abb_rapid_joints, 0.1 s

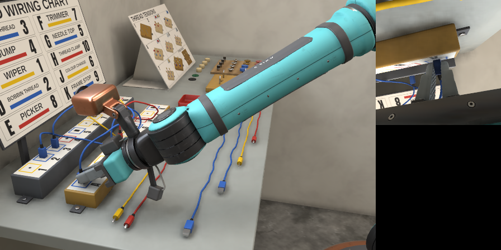R joints -30 2 117 -80 23 93, 750 292 53, 86 5 -51, -6 100 0, 11. Base. Camera 359 843 455, 28 -87 -41, -95 -31 0
MoveAbsJ [-29.5,1.9,116.8,-79.8,22.8,92.7], vmax, fine, tool0;
g_MoveTo 10.8;
Set_base [0.0,0.0,0.0];

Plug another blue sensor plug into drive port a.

MoveAbsJ [-29.5,1.8,116.8,-80.2,22.9,93.1], vmax, fine, tool0;
g_MoveTo 0.5;
